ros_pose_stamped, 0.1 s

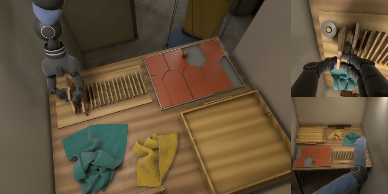R 1082 -164 87, 37 17 -91, -73 66 -18, 3, tips 0 -13 176, 15 14 178, -15 12 178. Base. Camera 1184 265 711, -36 -25 -90, -52 85 -3
pose: {position: {x: 1.0817, y: -0.1636, z: 0.0870}, orientation: {x: -0.412, y: 0.887, z: -0.003, w: 0.208}}
gripper: {position: 0.0034}
thumb: {thumb_x: 0.0000, thumb_y: -0.0131, thumb_z: 0.1760}
index: {index_x: 0.0152, index_y: 0.0137, index_z: 0.1781}
middle: {middle_x: -0.0152, middle_y: 0.0119, middle_z: 0.1776}
base: {forward: 0.0000, left: 0.0000, turn_left: 0.000}

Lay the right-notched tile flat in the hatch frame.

pose: {position: {x: 1.0821, y: -0.1641, z: 0.0970}, orientation: {x: -0.412, y: 0.887, z: -0.004, w: 0.209}}
gripper: {position: 0.0000}
thumb: {thumb_x: 0.0000, thumb_y: 0.0076, thumb_z: 0.1655}
index: {index_x: 0.0152, index_y: -0.0051, index_z: 0.1702}
middle: {middle_x: -0.0152, middle_y: -0.0050, middle_z: 0.1699}
base: {forward: 0.0000, left: -0.0001, turn_left: 0.000}
